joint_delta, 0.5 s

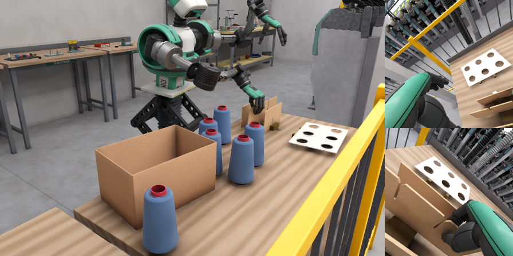R joints 78 17 -95 108 31 -93 99, 442 48 102, 5 -1 -100, 99 -11 5, 0, tips 15 39 124, 20 54 124, 4 53 125, -13 51 122, -27 52 109. L joints 85 56 -41 120 72 -107 51, 450 212 418, 0 0 -100, -100 0 0, 96, tips 15 12 123, 21 -106 124, 4 -106 125, -13 -107 122, -28 -104 102. Torso joints 261. Base. Camera 812 -1426 597, -41 83 -37, 90 44 0

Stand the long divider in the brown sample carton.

R570503583544595423463500t502513495i500495498m500497498r501496498l500500500 L500500500501500500500500 B500500500
